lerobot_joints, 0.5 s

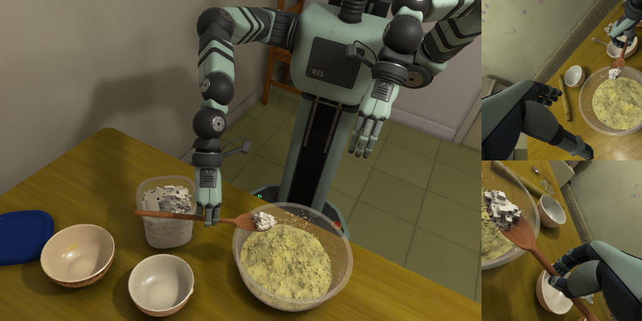R joints 110 17 55 61 35 -13 -60, 687 -108 938, 4 0 -100, 89 46 3, 5, tips 13 32 103, 19 51 105, 5 50 104, -8 37 47. L joints 157 20 47 101 54 -22 -13, 519 127 1141, 0 0 -100, -100 0 0, 81, tips 13 10 103, 18 -89 104, 3 -89 105, -11 -90 102. Torso joints 689. Camera 1209 112 1605, -72 -23 -66, -39 92 10
{"right_j1.pos": 109.7, "right_j2.pos": 16.6, "right_j3.pos": 54.6, "right_j4.pos": 60.8, "right_j5.pos": 34.7, "right_j6.pos": -13.5, "right_j7.pos": -59.6, "right_grip.pos": 7, "right_thumb_x.pos": 12.7, "right_thumb_y.pos": 32.1, "right_thumb_z.pos": 103.2, "right_index_x.pos": 18.7, "right_index_y.pos": 50.8, "right_index_z.pos": 104.6, "right_middle_x.pos": 5.2, "right_middle_y.pos": 49.7, "right_middle_z.pos": 104.3, "right_ring_x.pos": -8.4, "right_ring_y.pos": 36.6, "right_ring_z.pos": 47.2, "left_j1.pos": 157.0, "left_j2.pos": 19.6, "left_j3.pos": 47.2, "left_j4.pos": 100.6, "left_j5.pos": 54.1, "left_j6.pos": -22.0, "left_j7.pos": -12.6, "left_grip.pos": 100, "left_thumb_x.pos": 12.6, "left_thumb_y.pos": 10.3, "left_thumb_z.pos": 103.3, "left_index_x.pos": 17.8, "left_index_y.pos": -89.0, "left_index_z.pos": 104.3, "left_middle_x.pos": 3.4, "left_middle_y.pos": -89.5, "left_middle_z.pos": 105.3, "left_ring_x.pos": -10.6, "left_ring_y.pos": -90.1, "left_ring_z.pos": 102.1, "t1.pos": 689.2}

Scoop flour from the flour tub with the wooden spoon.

{"right_j1.pos": 113.0, "right_j2.pos": 11.1, "right_j3.pos": 54.1, "right_j4.pos": 68.5, "right_j5.pos": 34.7, "right_j6.pos": 1.2, "right_j7.pos": -64.0, "right_grip.pos": 0, "right_thumb_x.pos": 13.5, "right_thumb_y.pos": 52.2, "right_thumb_z.pos": 94.2, "right_index_x.pos": 17.7, "right_index_y.pos": 41.6, "right_index_z.pos": 101.3, "right_middle_x.pos": 4.4, "right_middle_y.pos": 37.7, "right_middle_z.pos": 98.4, "right_ring_x.pos": -8.4, "right_ring_y.pos": 36.6, "right_ring_z.pos": 47.2, "left_j1.pos": 157.0, "left_j2.pos": 19.6, "left_j3.pos": 47.2, "left_j4.pos": 100.7, "left_j5.pos": 54.1, "left_j6.pos": -22.0, "left_j7.pos": -12.6, "left_grip.pos": 100, "left_thumb_x.pos": 12.6, "left_thumb_y.pos": 10.3, "left_thumb_z.pos": 103.3, "left_index_x.pos": 17.8, "left_index_y.pos": -89.0, "left_index_z.pos": 104.3, "left_middle_x.pos": 3.4, "left_middle_y.pos": -89.5, "left_middle_z.pos": 105.3, "left_ring_x.pos": -10.6, "left_ring_y.pos": -90.1, "left_ring_z.pos": 102.1, "t1.pos": 689.4}
